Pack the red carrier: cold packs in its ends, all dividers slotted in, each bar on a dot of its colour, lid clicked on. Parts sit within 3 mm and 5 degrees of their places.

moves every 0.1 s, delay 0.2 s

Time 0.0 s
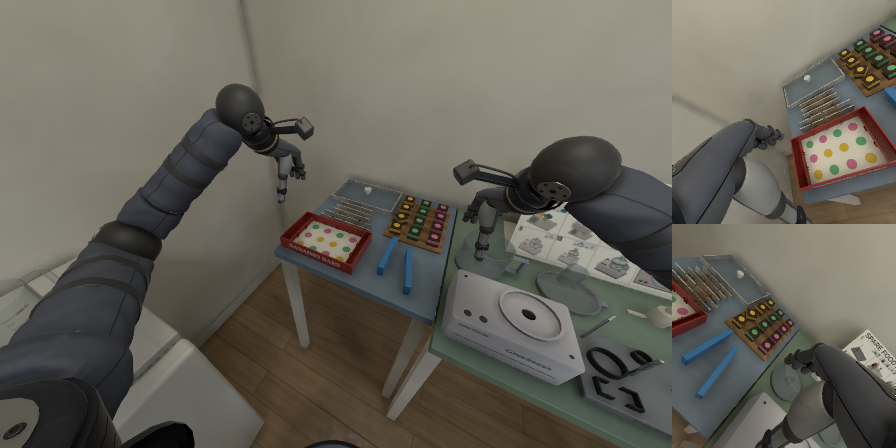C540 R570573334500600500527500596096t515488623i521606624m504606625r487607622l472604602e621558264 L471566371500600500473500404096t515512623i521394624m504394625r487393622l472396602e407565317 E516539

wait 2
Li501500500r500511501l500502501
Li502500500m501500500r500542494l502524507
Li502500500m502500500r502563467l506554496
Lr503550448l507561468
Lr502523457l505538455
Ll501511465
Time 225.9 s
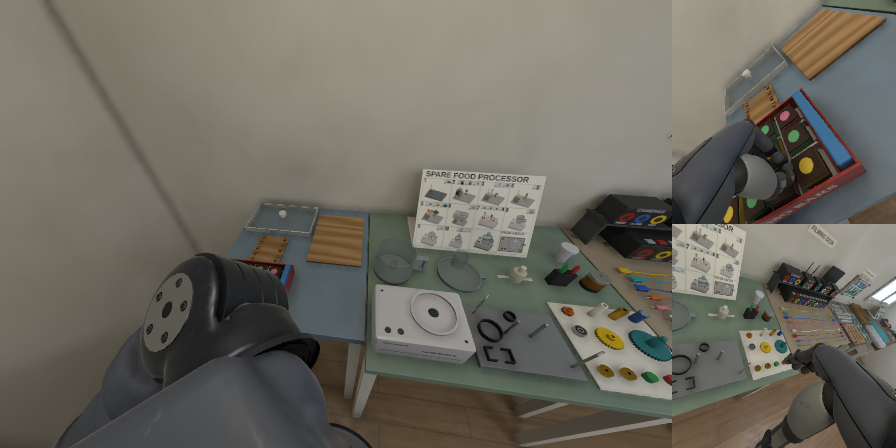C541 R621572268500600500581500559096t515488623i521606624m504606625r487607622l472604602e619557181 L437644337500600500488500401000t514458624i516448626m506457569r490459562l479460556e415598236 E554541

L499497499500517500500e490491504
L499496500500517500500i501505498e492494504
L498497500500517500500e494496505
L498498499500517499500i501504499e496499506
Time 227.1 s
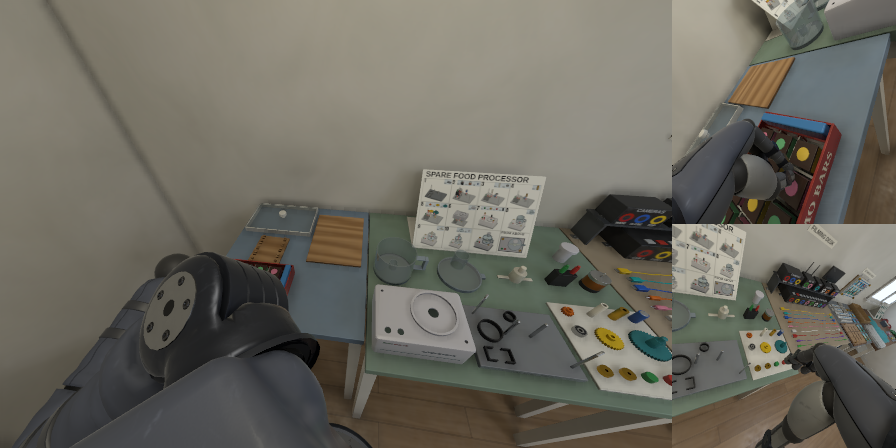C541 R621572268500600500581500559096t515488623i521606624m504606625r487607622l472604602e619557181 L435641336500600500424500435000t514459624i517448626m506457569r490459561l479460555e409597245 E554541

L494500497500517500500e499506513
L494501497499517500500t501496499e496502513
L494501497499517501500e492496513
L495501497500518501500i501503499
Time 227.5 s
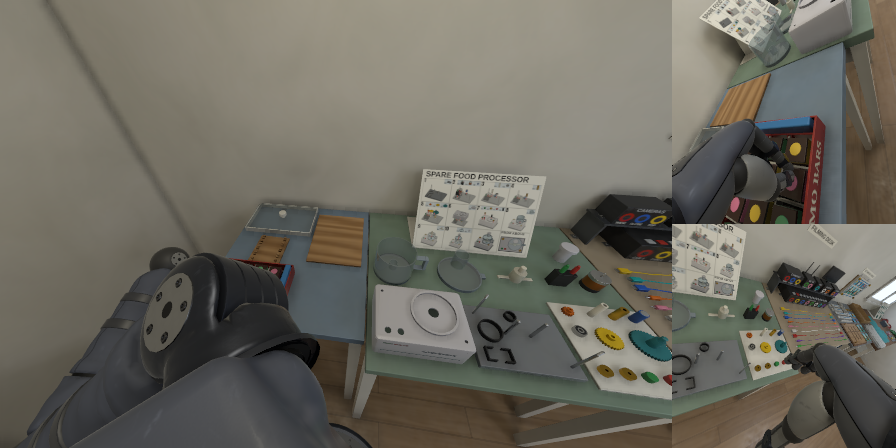C541 R621572268500600500581500559096t515488623i521606624m504606625r487607622l472604602e619557181 L432641334501600500409501458000t514459624i517448626m506457569r490459561l479460555e408598250 E554541

L496501498500518500500
L497501498500517500500e496501514
L497502498500517500500e501507514
L498501499499517500500
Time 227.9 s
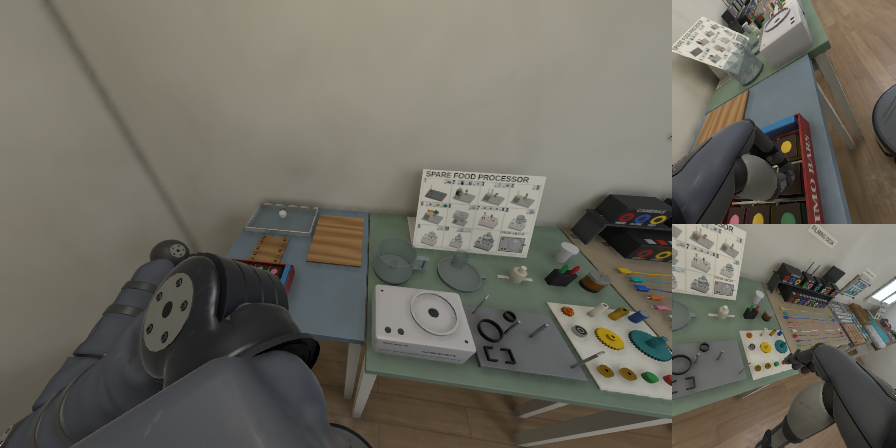C541 R621572268500600500581500559096t515488623i521606624m504606625r487607622l472604602e619557181 L430642333500600500402500481000t514459624i518448626m506457569r490459561l479460555e405596254 E554541

L499501500499515500500
L499502499500512500500
L500501499500507500500t501497499
hold
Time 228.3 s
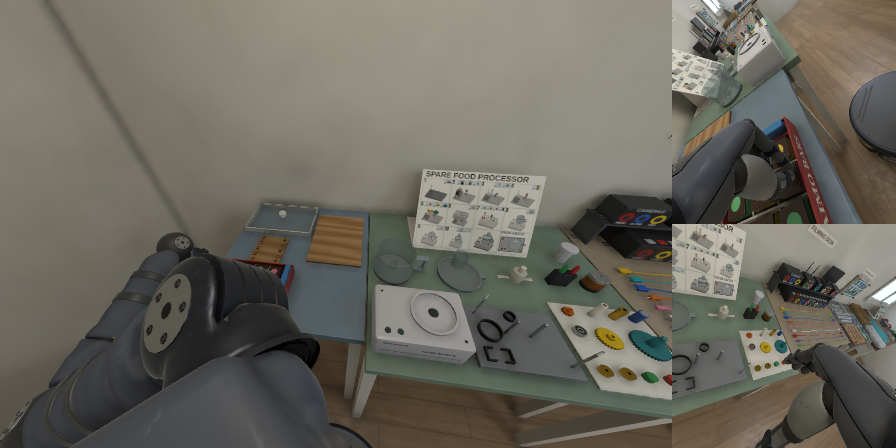C541 R621572268500600500581500559096t515488623i521606624m504606625r487607622l472604602e619557181 L429642333500600500400500506000t514459624i518448626m506457569r490459561l479460555e404597261 E554541

hold
hold
L500504501
L501508502
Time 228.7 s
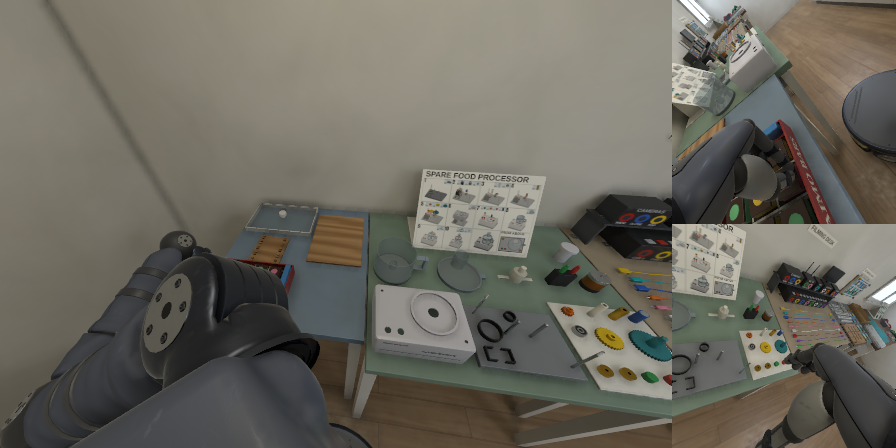C541 R621572268500600500581500559096t515488623i521606624m504606625r487607622l472604602e619557181 L429643333500600500401500512000t514459624i518448626m506457569r490459561l479460555e403596262 E554541

L501508502
L500505501
L500502501
L500501502
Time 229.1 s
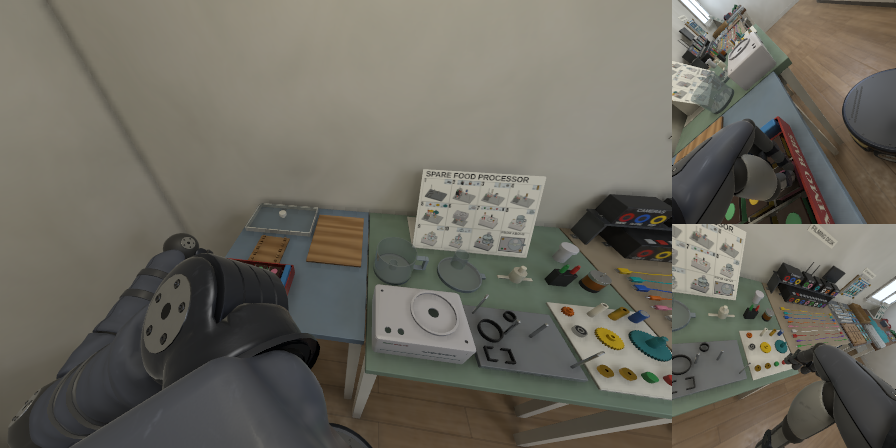C541 R621572268500600500581500559096t515488623i521606624m504606625r487607622l472604602e619557181 L430645333500600500401500512000t514459624i518448626m506457569r490459561l479460555e404597263 E554541

L500501504
L500501504t501497498
hold
hold
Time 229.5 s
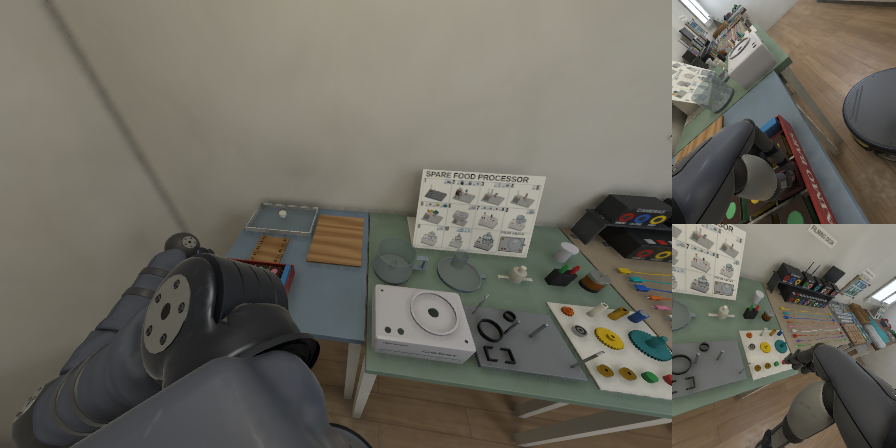C541 R621572268500600500581500559096t515488623i521606624m504606625r487607622l472604602e619557182 L430646335500600500401500512000t514459624i518448626m506457569r490459561l479460555e404598264 E554541

L500498500
L500496500
hold
hold
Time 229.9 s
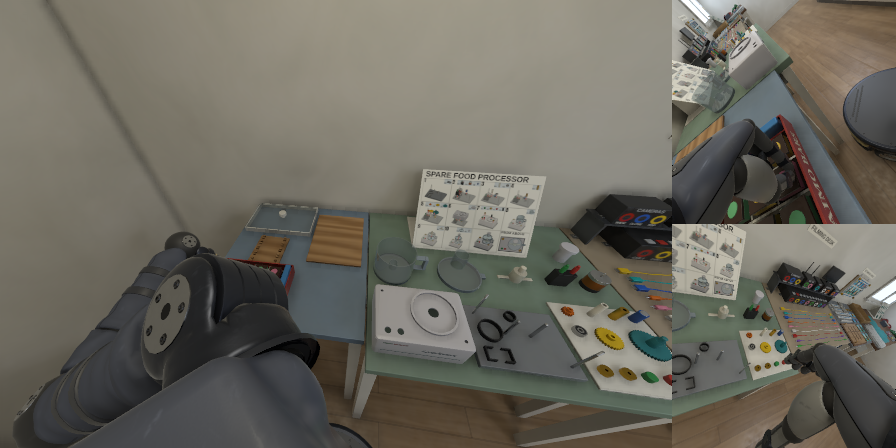C541 R621572268500600500581500559096t515488623i521606624m504606625r487607622l472604602e619557182 L430645335500600500401500512000t514459623i518448626m506457569r490459561l479460555e404598264 E554541

hold
L500499499
L500497500500499500500
L499494502500493500500
L498491505500486500500
L497487511500483500500
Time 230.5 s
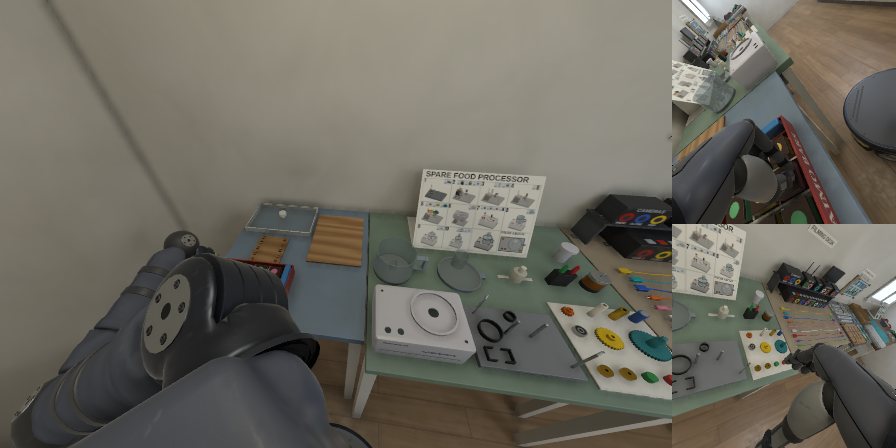C541 R621572268500600500581500559096t515488623i521606624m504606625r487607622l472604602e619557181 L430644335500600500401500510000t514459623i518448626m506457569r490459561l479460555e404597263 E554541

L495484518500482500500
L493482525500482500500
L491481531500482500500t501496499
L490480535501482500500
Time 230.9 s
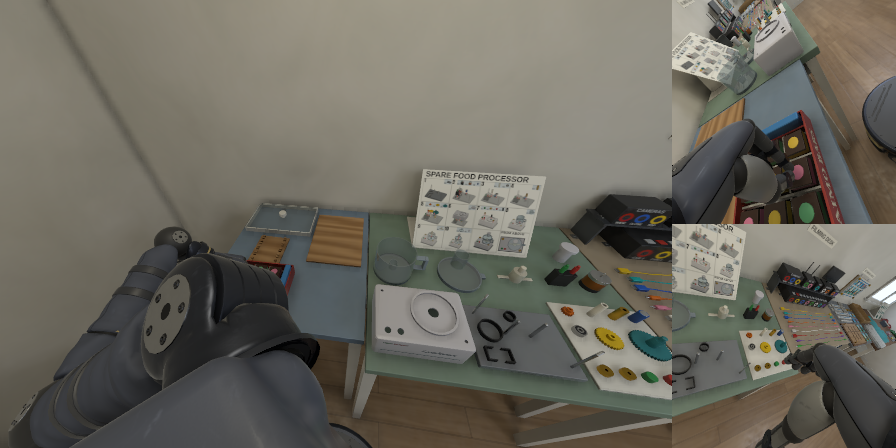C541 R621572268500600500581500559096t515488623i521606624m504606625r487607622l472604602e619557182 L428638341500600499401500484000t514459623i518448626m506457569r490459561l479460555e403597265 E554541

L489479537501482500500
L490481532500482500500
L493485524500483501500
L496491515501485501500
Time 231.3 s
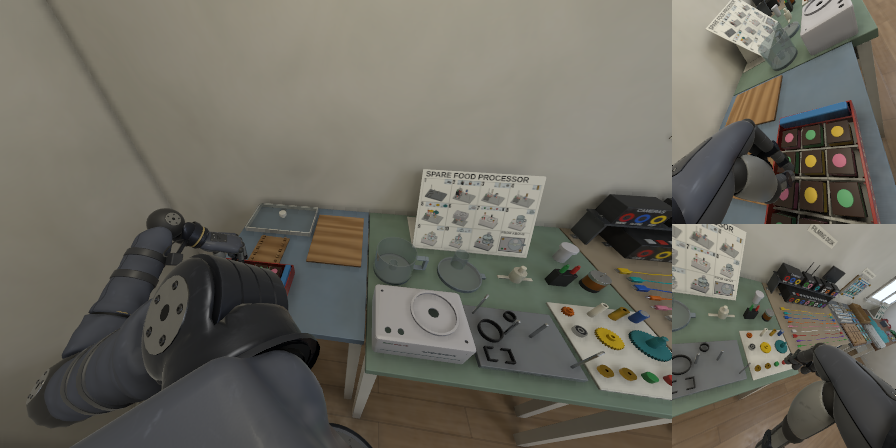C541 R621572268500600500581500559096t515488623i521606624m504606625r487607622l472604602e619557181 L423628356501600500410500457000t514459623i518448626m506457569r490459561l479460555e402596274 E554541

L498496507501487500500
L499498502500492500500
hold
L500500500
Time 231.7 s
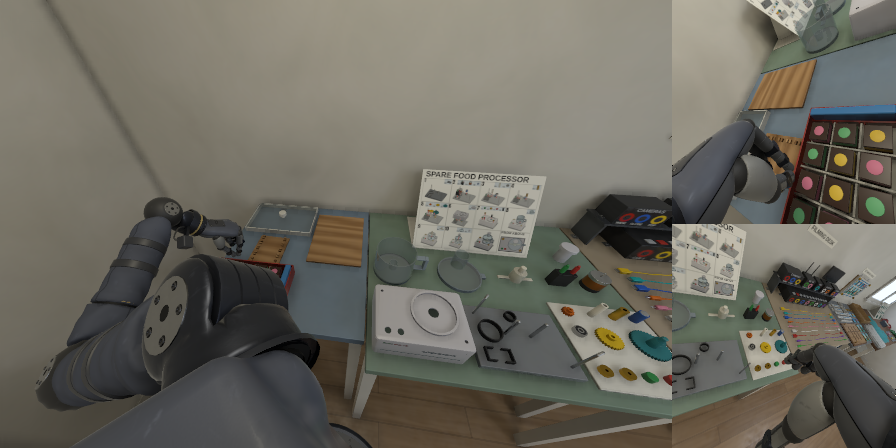C541 R621572268500600500581500559096t515488623i521606624m504606625r487607622l472604602e619557181 L421625362500600500420500440000t514459623i518448626m506457569r490459561l479460555e402596274 E554541

hold
L500501499500501500500
L502503496500505500500
L504507492500509500500
L505510489500513500500
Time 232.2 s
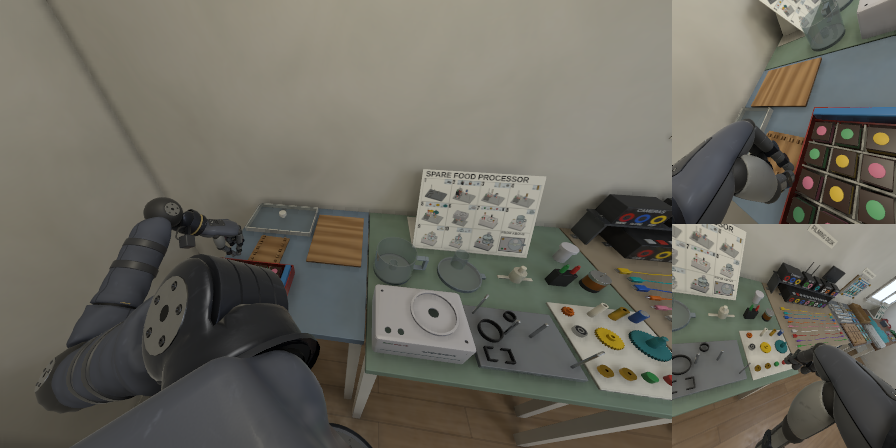C541 R621572268500600500581500559096t515488623i521606624m504606625r487607622l472604602e619557181 L422625362500600500420500440000t514459623i518448626m506457569r490459561l479460555e402596274 E554541

L507512487500515500500t501497499
L508514486500515500500
L509515484500515500500
L509516482500515500500
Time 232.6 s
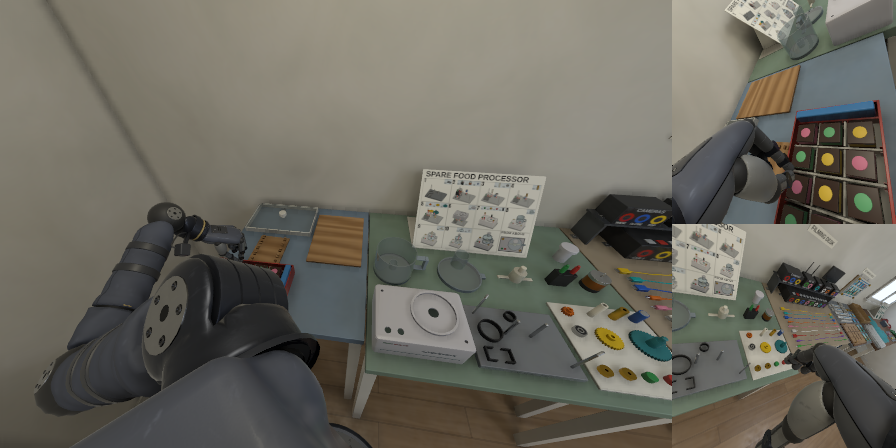C541 R621572268500600500581500559096t515488623i521606624m504606625r487607622l472604602e619557181 L424630357500600500410500457000t514459623i518448626m506457569r490459561l479460555e402597272 E554541

L509517481500516500500
L508516484500516500500
L507514487500516499500
L506511490499517500500
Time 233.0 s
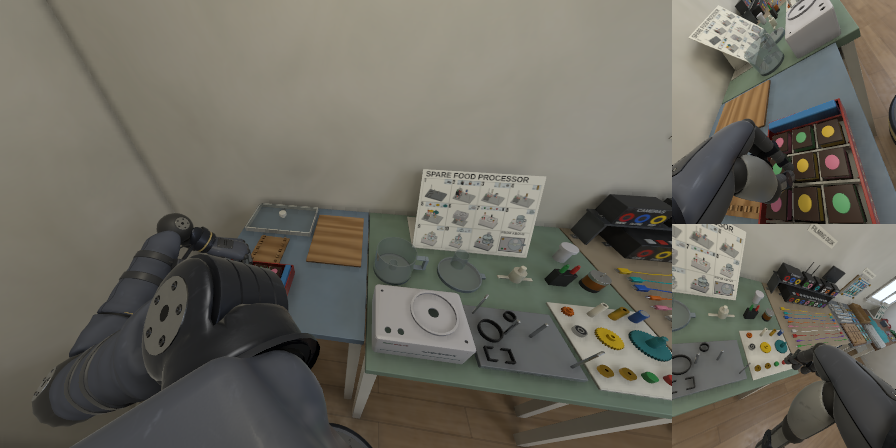C541 R621572268500600500581500559096t515488623i521606624m504606625r487607622l472604602e619557182 L428637349500600500402500479000t514459623i518448626m506457569r490459561l479460555e403598270 E554541

L504508493500516500500
L502505495500514500500
L501503497500511500500
L501501499500507500500
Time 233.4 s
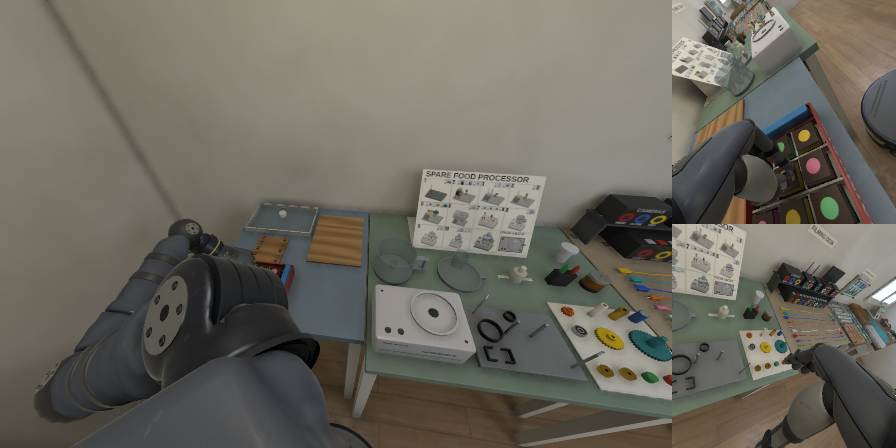C541 R621572268500600500581500559096t515488623i521606624m504606625r487607622l472604602e619557181 L431642345500600500400500504000t514459623i518448626m506457569r490459561l479460555e402597272 E554541

L500500500
hold
hold
L501505500
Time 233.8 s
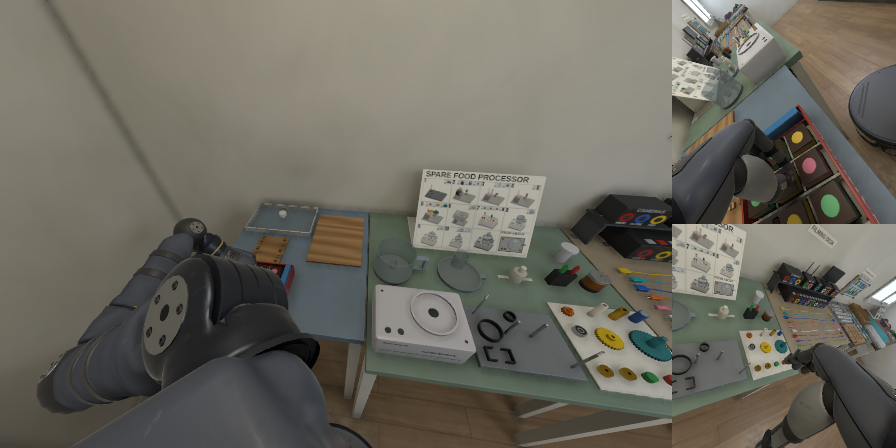C541 R621572268500600500581500559096t515488623i521606624m504606625r487607622l472604602e619557181 L431642344500600500401500513000t514459623i518448626m506457569r490459561l479460555e402597274 E554541

L501509501
L501508501
L500505500
L500503499
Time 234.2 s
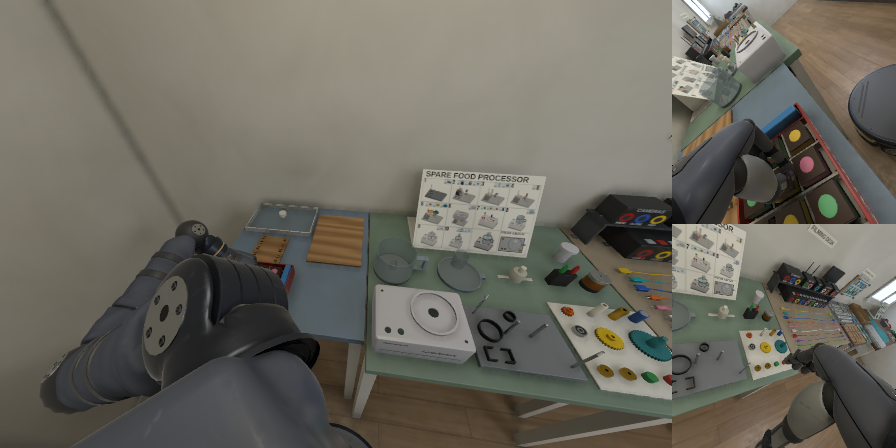C541 R621572268500600500581500559096t515488623i521606624m504606625r487607622l472604602e619557181 L431645345500600500401500513000t514459623i518448626m506457569r490459561l479460555e403598274 E554541

L500502498
L499501498
L499501498
L499501498
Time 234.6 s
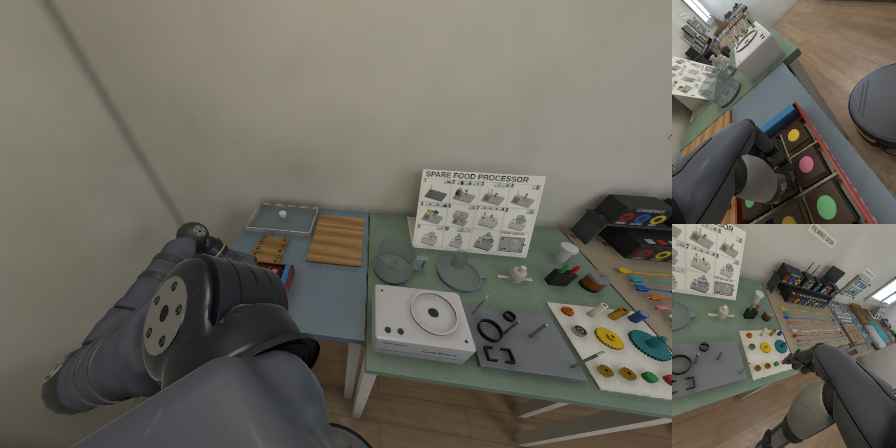C541 R621572268500600500581500559096t515488623i521606624m504606625r487607622l472604602e619557182 L431646344500600501401500513000t514460623i518449626m506457569r490459561l479460555e403598274 E554541

hold
L500499499i501502499
L500497500
L500497501i500502499
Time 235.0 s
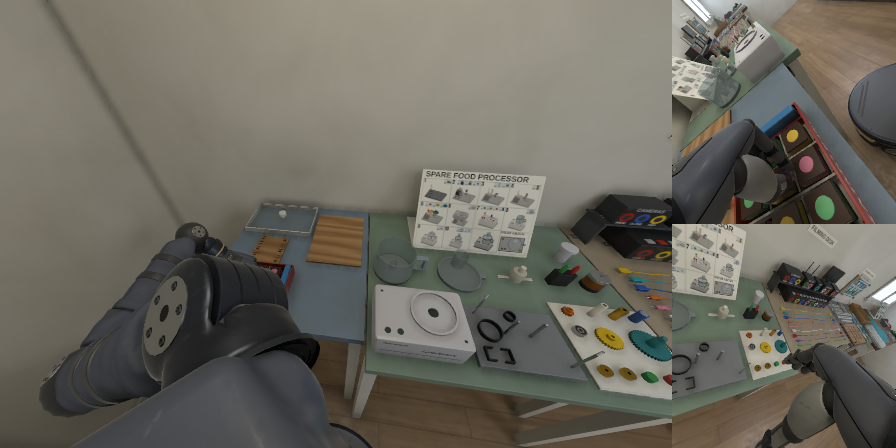C541 R621572268500600500581500559096t515488623i521606624m504606625r487607622l472604602e619557182 L431646344500600500401500513000t514460623i518449626m506457569r490459561l479460555e403598273 E554541

hold
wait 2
L500499500
L500498500500499500500
L499494501500493500500
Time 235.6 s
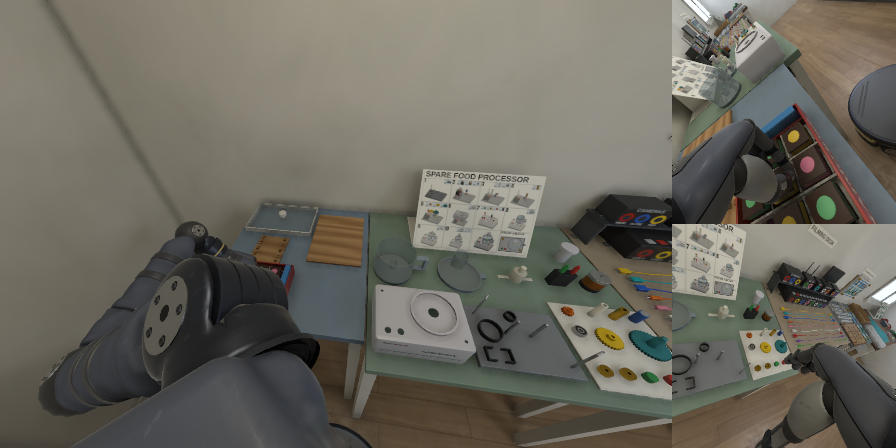C541 R621572268500600500581500559096t515488623i521606624m504606625r487607622l472604602e619557181 L431645344500600500401500512000t514459623i518448625m506457569r490459561l479460555e403597273 E554541

L498491503500486500500
L496488507500483500500
L494485511500482500500
L492483515500482500500
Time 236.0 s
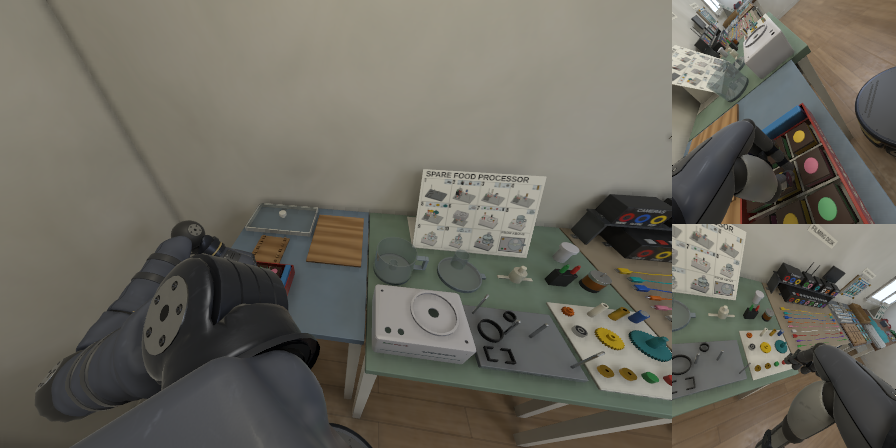C541 R621572268500600500581500559096t515488623i521606624m504606625r487607622l472604602e619557181 L431642345500600500400500502000t514459623i518448625m506457569r490459561l479460555e403598271 E554541

L490481519500482500500
L488478523500482500500
L487477525500482500500
L489481521500482500500
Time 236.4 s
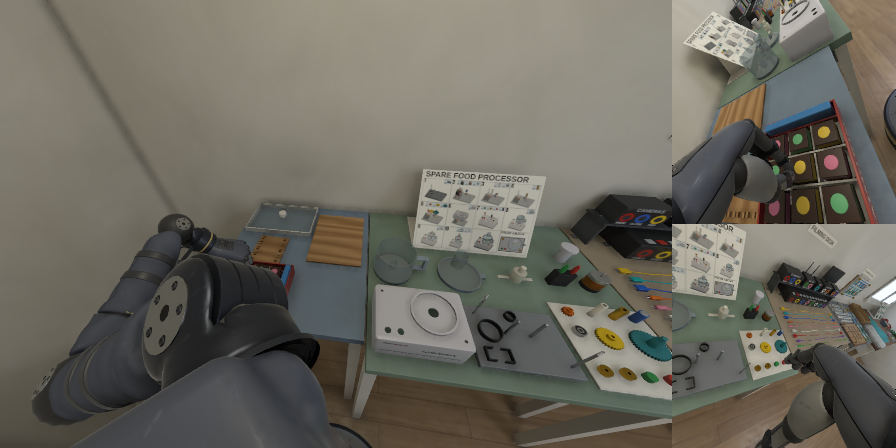C541 R621572268500600500581500559096t515488623i521606624m504606625r487607622l472604602e619557181 L426633352500600500404500471000t514459623i518448625m506457569r490459561l479460555e402597272 E554541

L492485516500483500500
L495490510500484500500
L497495505500487500500
L499499502501493500500
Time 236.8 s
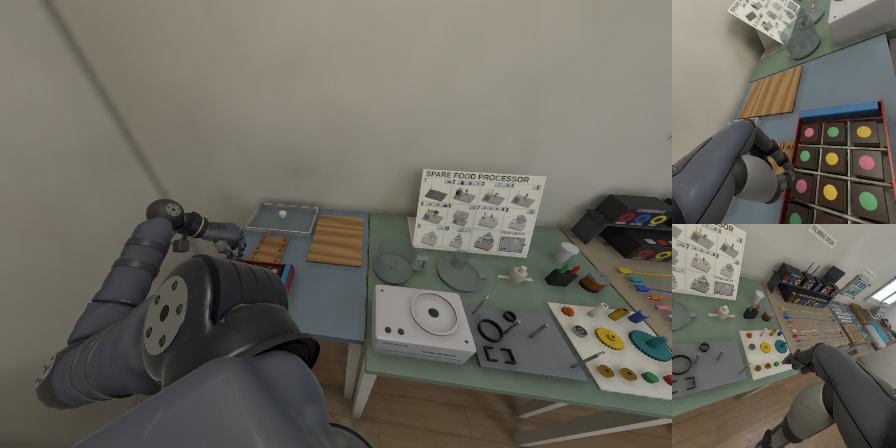C541 R621572268500600500581500559096t515488623i521606624m504606625r487607622l472604602e619557181 L422626361500600500416500446000t514459623i518448625m506457569r490459561l479460555e401596275 E554541

hold
L500500500
hold
Lt500498499
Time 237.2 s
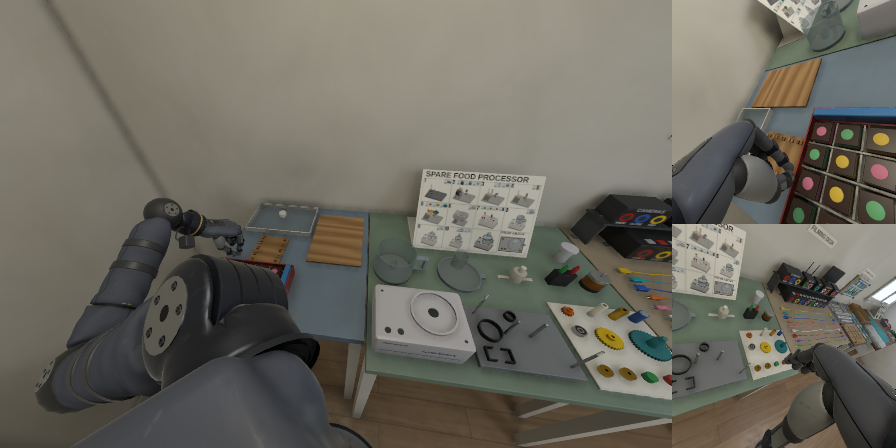C541 R621572268500600500581500559096t515488623i521606624m504606625r487607622l472604602e619557181 L422625362500600500421501439000t514459623i518448625m506457569r490459561l479460555e402596274 E554541

Lt500501500i500497501m500500503
Lt500520504i500478504m499499521r500500501
Lt499536503i502460502m498475548r500500502l500500501
Lt501544500i505457498m499449551r500500503l500500502
Lt501534497i506467494m501441532r500500503
Ll500500502
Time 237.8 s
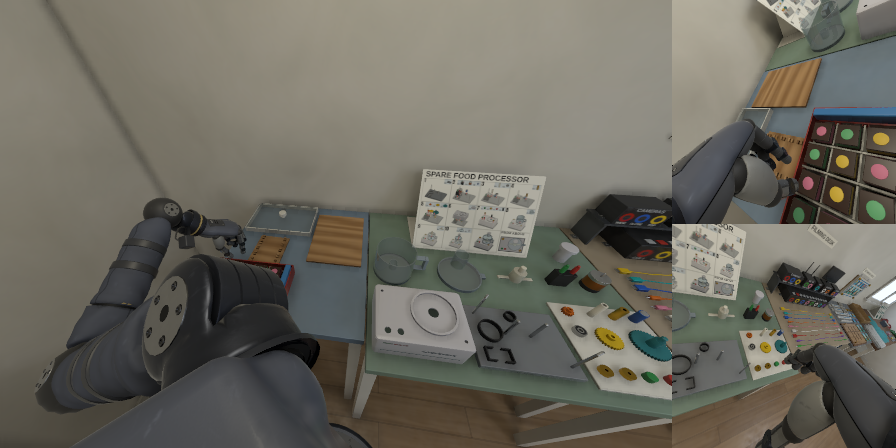C541 R621572268500600500581500559096t515488623i521606624m504606625r487607622l472604602e619557181 L422625362500600500421501439037t513485627i519419629m505447606r490459562l478460556e402596274 E554541

Lt500510497m501482499r500500502
Li501494498m500494499l500500501
Lr500501501
L500500502500499500500t500490501i500504500m500507500l501501501
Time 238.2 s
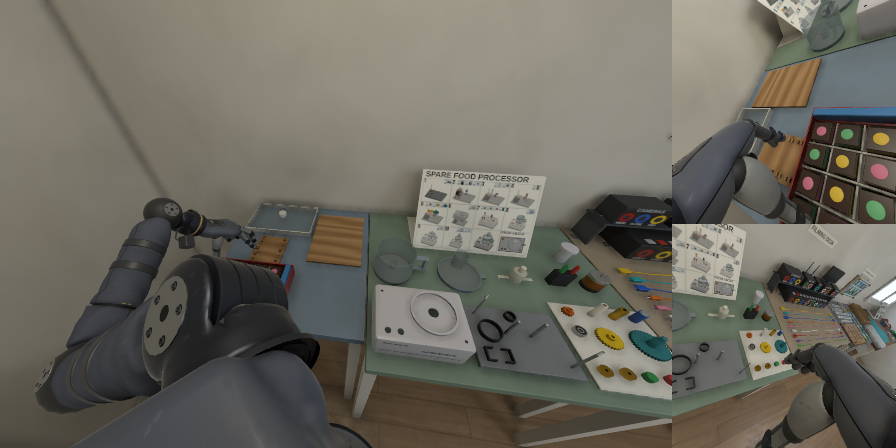C541 R621572268500600500581500559096t515488623i521606624m504606625r487607622l472604602e619557181 L422625362500600500421501439096t515511623i523397625m506395625r490459565l478460558e402596274 E554541

L501501507500497500500t500482502i500511501m500512500
L504503515500496500500t501483501i500510500m500512500
L506505526500493500500t500486500m500512500
L508507537500490501500t500487500i500507499m500512500
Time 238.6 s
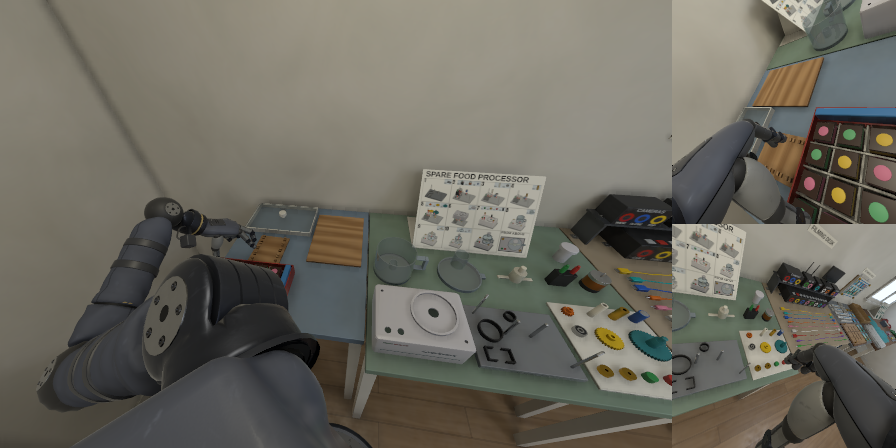C541 R621572268500600500581500559096t515488623i521606624m504606625r487607622l472604602e619557182 L422625364500600500423501436081t515500624i523405627m506403625r490460566l479461559e402597276 E554541

L510508545500488500500t500486500i500510500m500512500
L512508549500486500500t500493500i500511500m500512500
L512508550500486500500t500497500i500511500m500511500
L512508550501486500500t500498500i500510500m500505500
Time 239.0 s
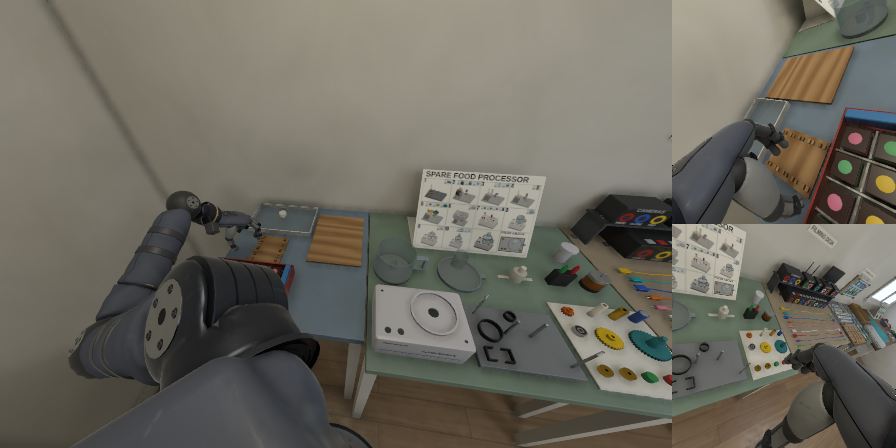C541 R621572268500600500581500559096t515488623i521606624m504606625r487607622l472604602e619557181 L425628379500600500432500427056t515486624i523413626m506416625r490460566l479461559e404597287 E554541

L512509550501485501500i500505500m500503500
L512509551501485501500t500497500i500504500
L512509551501486500500t500499500m500502500
L512509551500486500500t500501500i500501500m500501500
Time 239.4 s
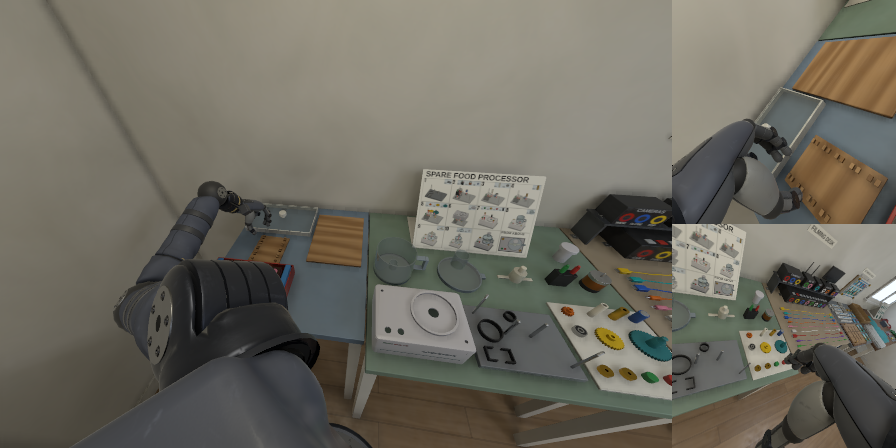C541 R621572268500600500581500559096t515488623i521606624m504606625r487607622l472604602e619557181 L430632401500600499449500414041t515481624i523426626m506426625r490460566l479461559e408596304 E554541

L512509551500487500500t500499500
L512509549501488500500
L510510543501489501500
L507509535501490501500
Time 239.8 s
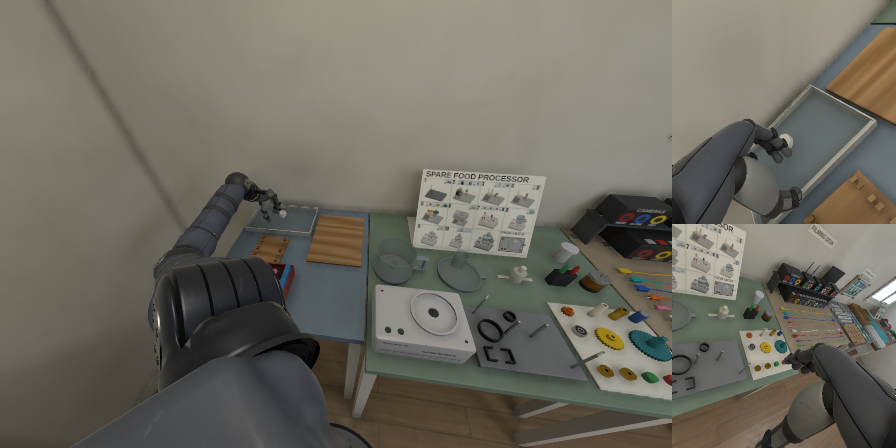C541 R621572268500600500581500559096t515488623i521606624m504606625r487607622l472604602e619557181 L436637426501600499470499404038t515480624i523427626m506427625r490460566l479461559e421590328 E554541

L505508523502491500500
L503507513501492500500
L502505505
L501501501501499500500
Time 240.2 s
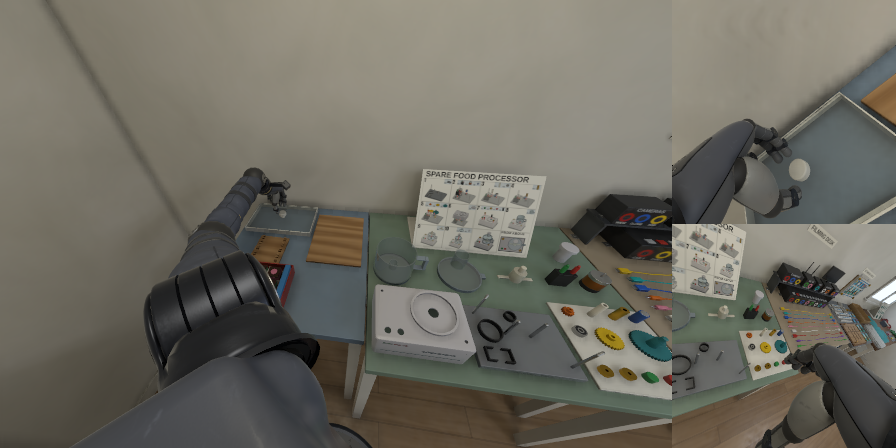C542 R621572268500600500581500559096t515488623i521606624m504606625r487607622l472604602e619557181 L438640439500600500483500401037t515479624i523427626m506427625r490460566l479461559e429587336 E554541

hold
hold
L500500500
hold
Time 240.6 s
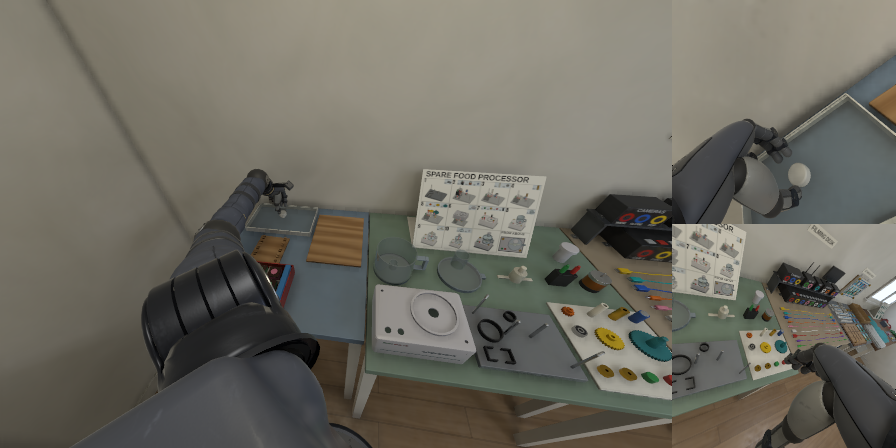C541 R621572268500600500581500559096t515488623i521606624m504606625r487607622l472604602e619557181 L439641441500600500487500401037t515479624i523427626m506427625r490460566l479461559e431587338 E554541

L501504500
L502510500500499500500
L501515500
L500517500
L500512500
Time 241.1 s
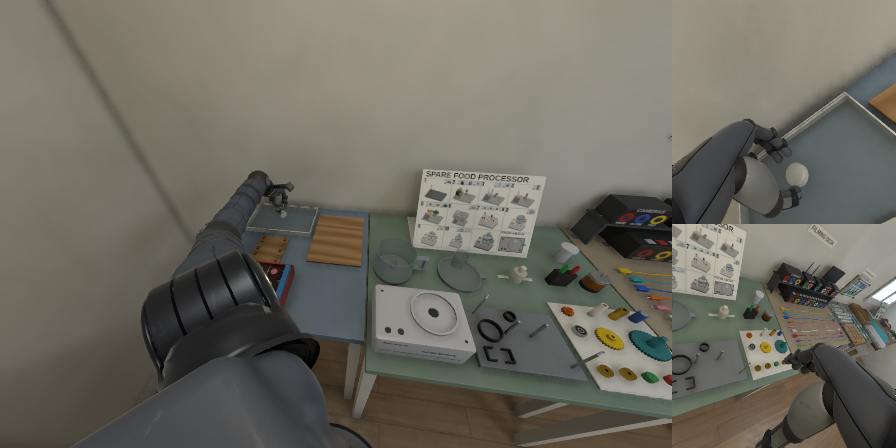C541 R621572268500600500581500559096t515488623i521606624m504606625r487607622l472604602e619557181 L439644441500600500488500401037t515479624i523427626m506427625r490460566l479461559e433588338 E554541

hold
L500500500
Lt500499500i500503500m500501500
Lt500496500i500506500m500505500
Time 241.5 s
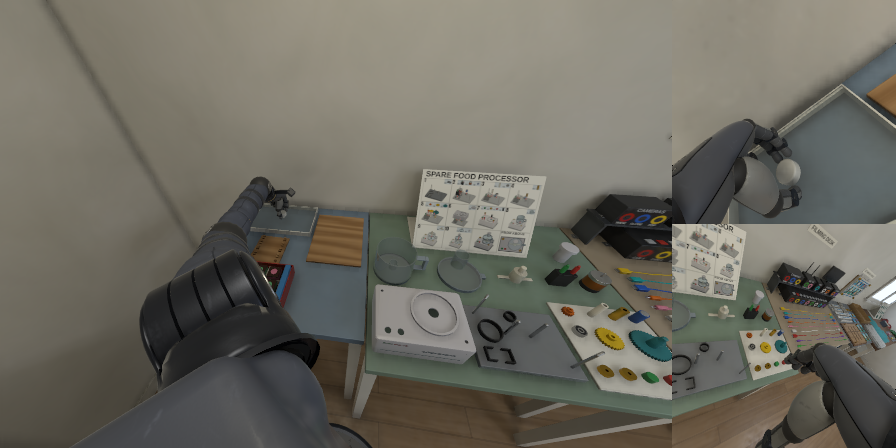C541 R621572268500600500581500559096t515488623i521606624m504606625r487607622l472604602e619557181 L439649441500600500488500401037t515479624i523427626m506427625r490460566l479461559e434589338 E554541

Li500506500
Lt500496500i500506500m500505500
Lt500496500i500506500m500505500
Lt500496500i500502500m500505500
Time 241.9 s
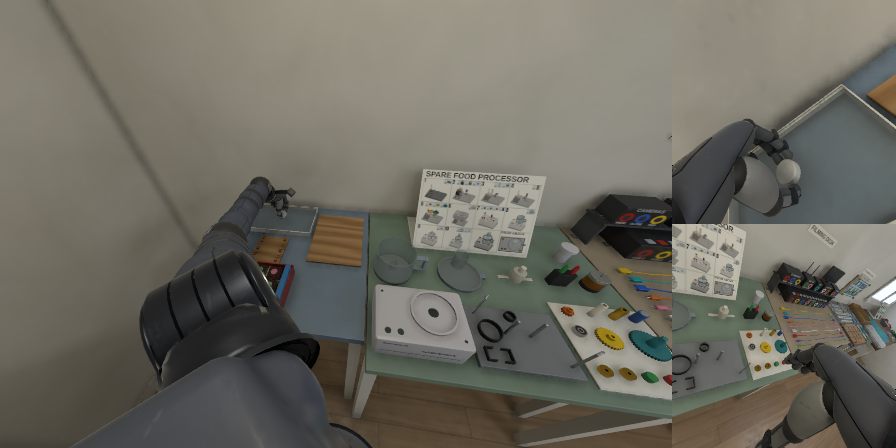C541 R621572268500600500581500559096t515488623i521606624m504606625r487607622l472604602e619557181 L439649441500600500488500401029t515476624i523433626m506432625r490460566l479461559e434589338 E554541

Lt500498500i500503499m500501500
Lt501482495i499510497m500507497r500500498l500500499
Lt503468488i498517494m500513493r500500497l500500497
Lt504462483i497520492m500517491r500500497l501500497
Lt504463484r500500497
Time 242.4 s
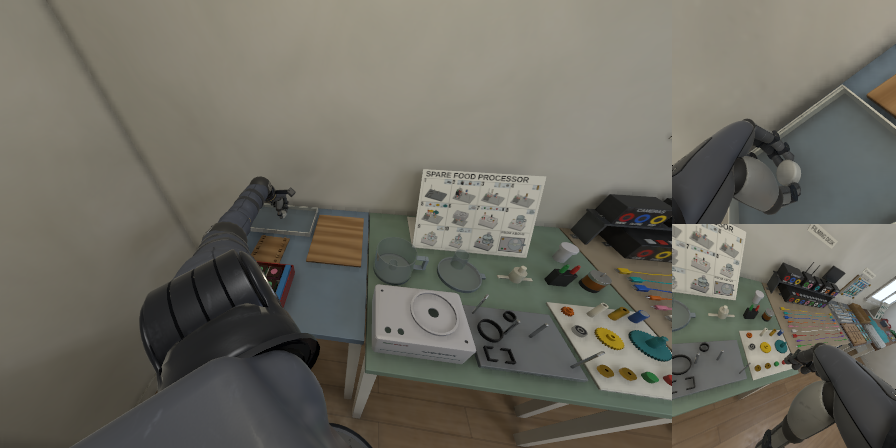C541 R621572268500600500581500559096t515488623i521606624m504606625r487607622l472604602e619557181 L439649441500600500488500401024t515474624i524436626m506435625r490460565l479461559e434589338 E554541

Lt504463484i496521492m499518492r500500497l501499498
Lr500500497l500500498
Lr500500497l500500498
Lr500500497l500500498
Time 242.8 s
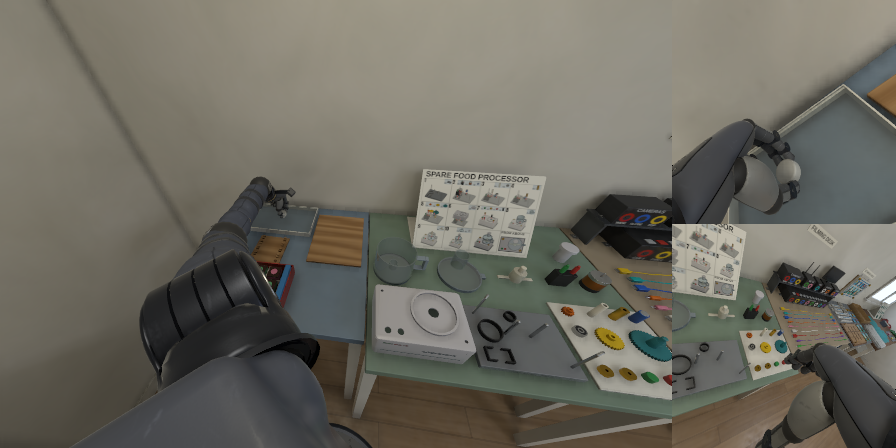C541 R621572268500600500581500559096t515488623i521606624m504606625r487607622l472604602e619557181 L439649441500600500488500401022t515473624i524436625m507435625r490460562l479461556e434589338 E554541

hold
L500496500
L500490500r500499499l500499499
L499482494
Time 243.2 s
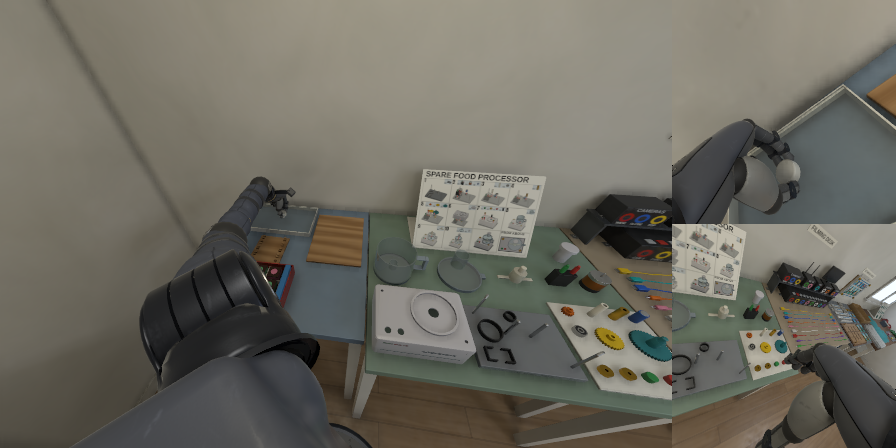C541 R621572268500600500581500559096t515488623i521606624m504606625r487607622l472604602e619557181 L439649441500600500488500401022t515473624i523436625m506435625r491460558l479460553e434589338 E554541

L498475484
L495477471r499499499l500499499
L494483459
L492489452
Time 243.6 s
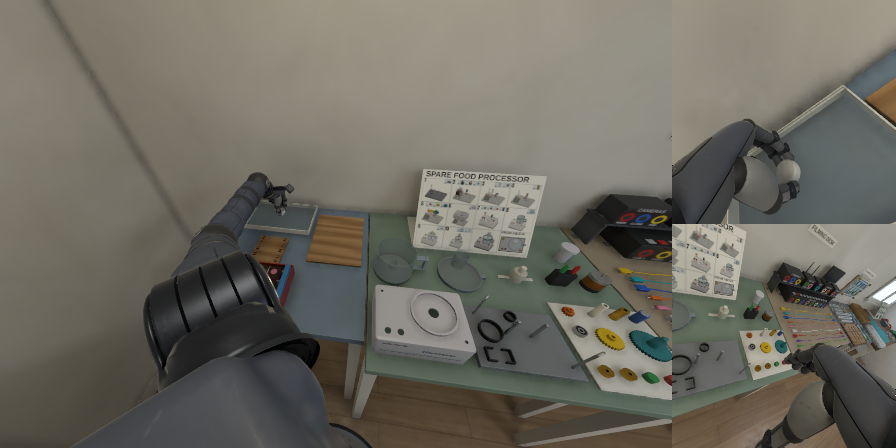C542 R621572268500600500581500559096t515488623i521606624m504606625r487607622l472604602e619557181 L439642437500600500488500401022t515473624i523436625m506435625r491459558l479459552e428588334 E554541

L492491451r500499499
L492492451
L492493451
L491494451
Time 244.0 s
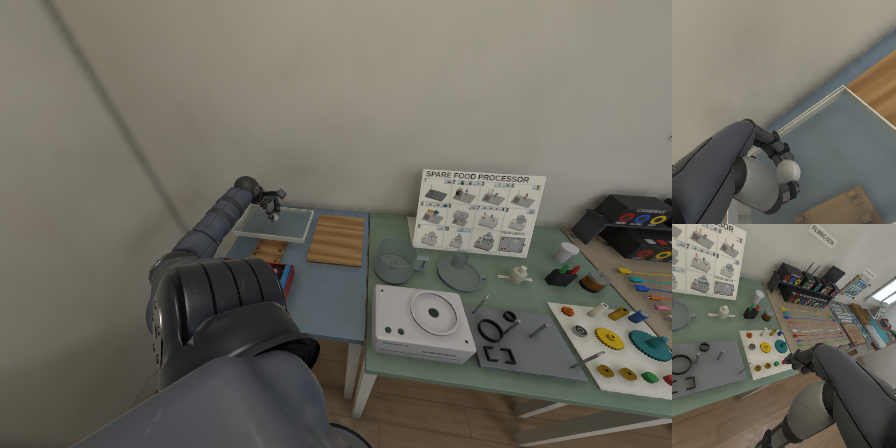C541 R621572268500600500581500559096t515488623i521606624m504606625r487607622l472604602e619557181 L436636415500600501488501401022t515473624i523436625m506435625r490458556l478459551e412595311 E554541

L492494451
L493494451
L493494451
L493494451
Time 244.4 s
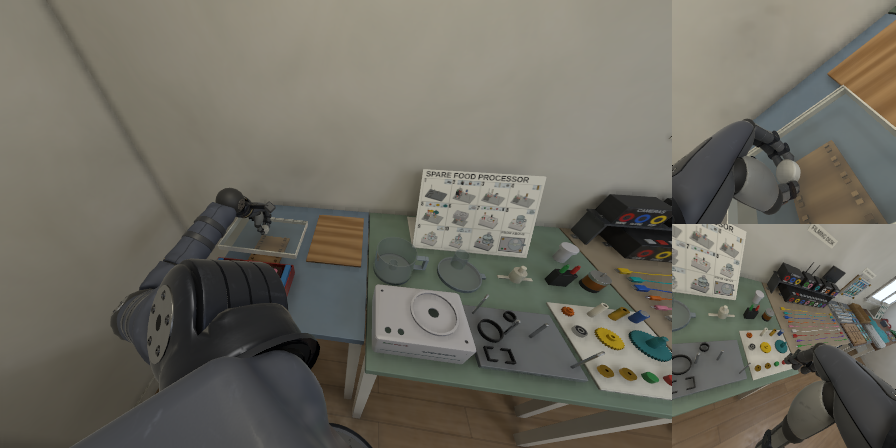C541 R621572268500600500581500559096t515488623i521606624m504606625r487607622l472604602e619557181 L432633394500600501488501401022t515473624i523436625m506435625r490458556l478459551e406599291 E554541

L492495450
L492495451e502503452
L493495452e512510453
L494499456e514508456
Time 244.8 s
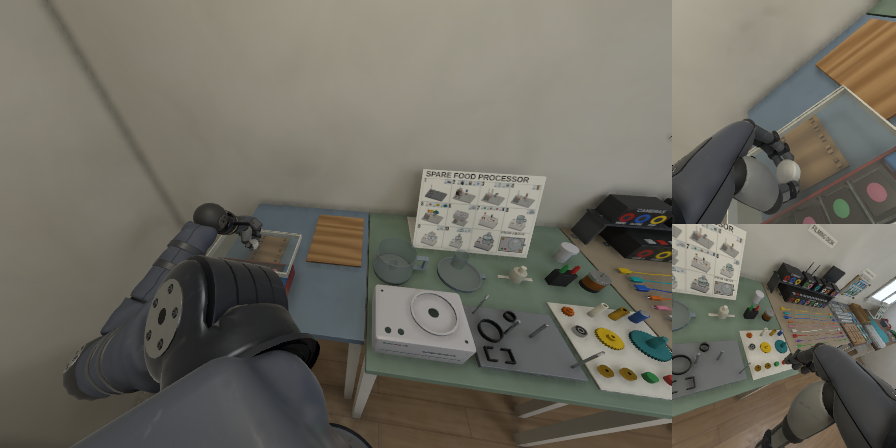C541 R621572268500600500581500559096t515488623i521606624m504606625r487607622l472604602e619557181 L428630372499600501488501401022t515473624i523436625m506435625r490458556l478459551e405600270 E554541

L495503462e510501461
L496507473e507499471
L498509486e506501483
L500507494
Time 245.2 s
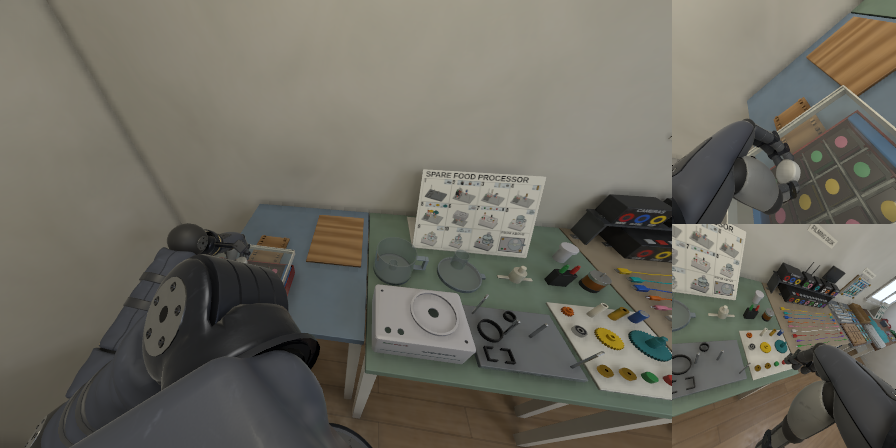C541 R621572268500600500581500559096t515488623i521606624m504606625r487607622l472604602e619557182 L425630354500600501488501401022t515473624i523436625m506435625r490458556l478459551e410602253 E554541

L500503499
hold
hold
L501504500498500499500
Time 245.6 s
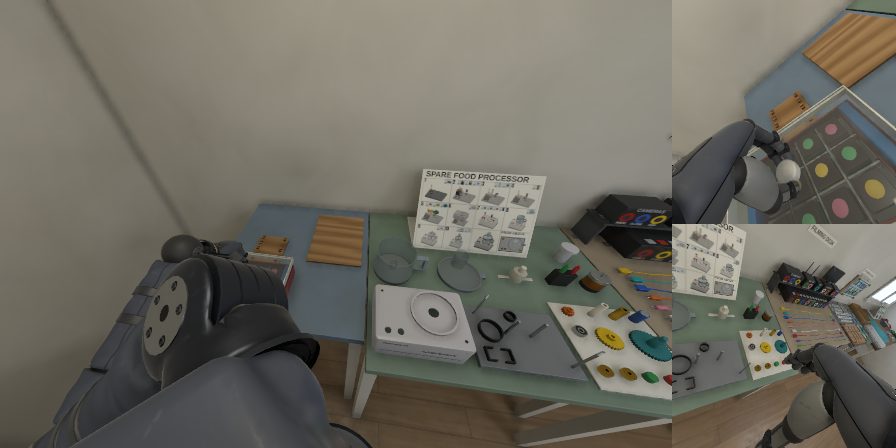C542 R621572268500600500581500559096t515488623i521606624m504606625r487607622l472604602e619557181 L425632351500600500488500401022t515473624i523436625m506435625r490458556l478459551e411602251 E554541

L502508501497499499500
L502509502
L501507501
L500505499
